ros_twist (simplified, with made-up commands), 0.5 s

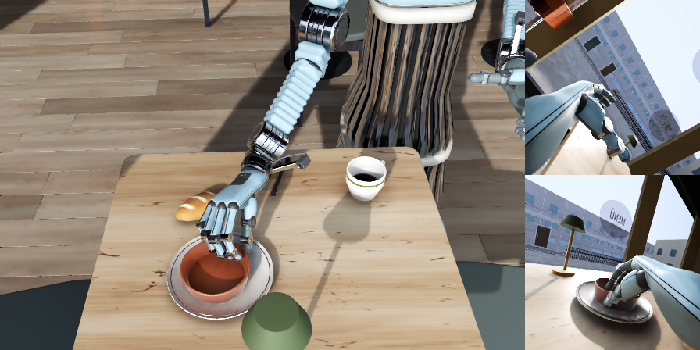R 529 -412 38, 58 12 -80, 70 -58 42, 22, tips 16 70 128, 24 108 128, 6 108 127, -11 109 122, -27 112 106. L 389 60 272, 34 -93 15, -94 -34 -2, 108, tips 16 -23 126, 25 -155 127, 7 -155 127, -11 -156 122, -28 -156 103. Camera 1153 -354 826, -72 -1 -69, 1 100 -3

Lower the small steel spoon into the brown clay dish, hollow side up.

right_twist: {linear: {x: -0.036, y: 0.027, z: 0.110}, angular: {x: 0.02, y: 0.01, z: 0.00}}
right_gripper: {position: 0.022}
right_thumb: {thumb_x: 0.000, thumb_y: -0.003, thumb_z: 0.000}
right_index: {index_x: 0.000, index_y: 0.000, index_z: 0.000}
right_middle: {middle_x: 0.000, middle_y: 0.000, middle_z: 0.000}
right_ring: {ring_x: 0.000, ring_y: 0.000, ring_z: 0.000}
right_little: {little_x: 0.000, little_y: 0.000, little_z: 0.000}
left_twist: {linear: {x: 0.000, y: 0.000, z: 0.000}, angular: {x: 0.00, y: 0.00, z: 0.00}}
left_gripper: {position: 0.108}
left_thumb: {thumb_x: 0.000, thumb_y: 0.000, thumb_z: 0.000}
left_index: {index_x: 0.000, index_y: 0.000, index_z: 0.000}
left_middle: {middle_x: 0.000, middle_y: 0.000, middle_z: 0.000}
left_ring: {ring_x: 0.000, ring_y: 0.000, ring_z: 0.000}
left_little: {little_x: 0.000, little_y: 0.000, little_z: 0.000}
